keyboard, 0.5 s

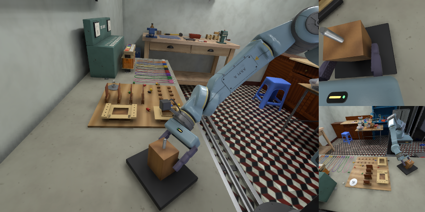R 27 317 312, -66 54 -53, -63 0 78, 72. Base. Camera 377, 5 51 86, 100 -9 0

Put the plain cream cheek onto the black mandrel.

> d23 r29 w28 e1
